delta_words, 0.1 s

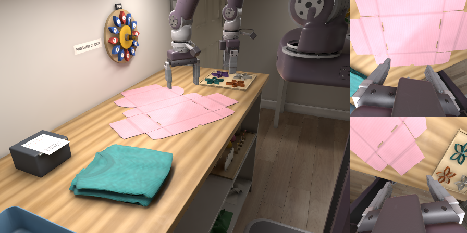R 222 343 1183, 0 100 1, -6 -1 100, 94. L 17 343 994, 1 100 0, 94 -1 33, 94. Base. Camera 492, -1 43 90, 100 3 0

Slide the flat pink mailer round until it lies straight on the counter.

R left 55 up 8 near 17 ccw 14 tipleft 1 L left 34 up 5 near 8 cw 20 B500500500
